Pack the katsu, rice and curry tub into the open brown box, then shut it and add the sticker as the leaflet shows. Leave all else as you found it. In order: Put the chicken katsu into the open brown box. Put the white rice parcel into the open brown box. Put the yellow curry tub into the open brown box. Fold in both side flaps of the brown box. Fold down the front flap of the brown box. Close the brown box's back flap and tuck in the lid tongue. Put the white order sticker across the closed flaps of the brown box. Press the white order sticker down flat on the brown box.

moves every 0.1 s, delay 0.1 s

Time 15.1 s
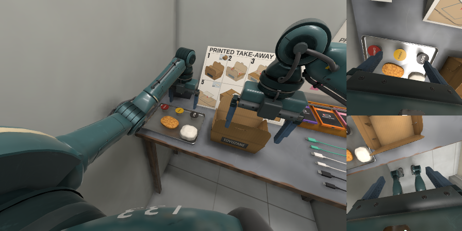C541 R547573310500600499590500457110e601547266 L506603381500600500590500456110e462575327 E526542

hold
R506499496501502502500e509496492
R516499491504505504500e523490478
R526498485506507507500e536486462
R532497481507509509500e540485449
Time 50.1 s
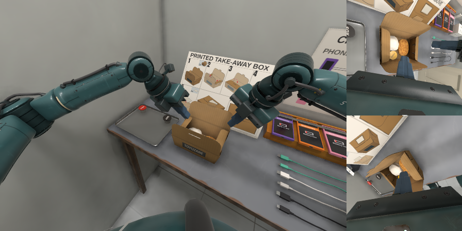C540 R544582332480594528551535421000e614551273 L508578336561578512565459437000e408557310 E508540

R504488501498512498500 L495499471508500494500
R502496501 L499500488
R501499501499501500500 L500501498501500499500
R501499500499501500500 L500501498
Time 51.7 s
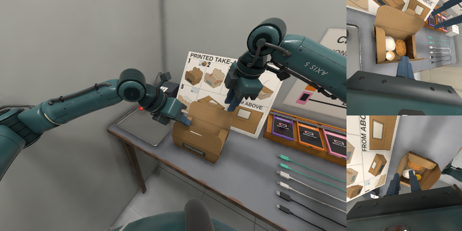C540 R542573344495598517501517401025e600543287 L509581333567572519561461431000e401562306 E508540

R494501517495516500500 L510512515
R493503517495516500500 L505516512496501501500
R492504517495516500500 L499518509492503501500
R492504517495517501500 L493518506489503500500
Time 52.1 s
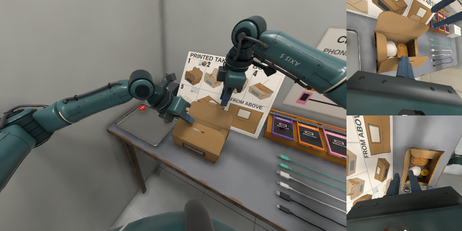C540 R539574351499600510477509403025e591541293 L512585339567573516560459431000e406564307 E508540

R492504518495517501500 L491518505488503499500
R492505518495516500500 L489517504488503499500
R493505517495515500500 L488517503488504500500
R496503510497510500500 L492516504491503500500
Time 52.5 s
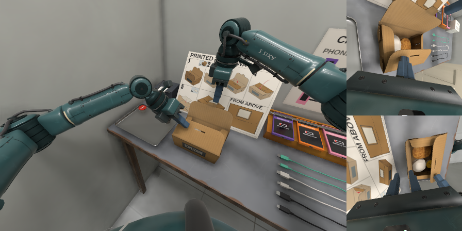C540 R536576358500600502454502411025e581539298 L508593341568573500556447436000e406567306 E508540

R498501504 L497515505495502500500
R499500502500501500500 L500513504
R499500502500501500500 L501511503499500501500
L500507502
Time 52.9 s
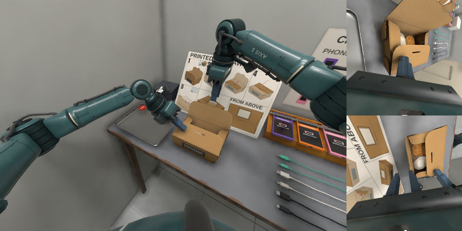C540 R535576360500600500448500414025e576539300 L507598342568573493555443439000e407570306 E508540

L500503501
Le499496501
L500501501
hold
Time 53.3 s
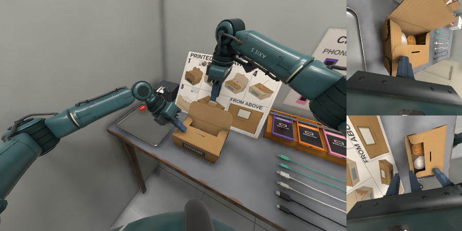C540 R535576361500600500448500415025e575539300 L507599343568573492555443439000e408570306 E508540

hold
hold
R502505500
R504510499500499500500
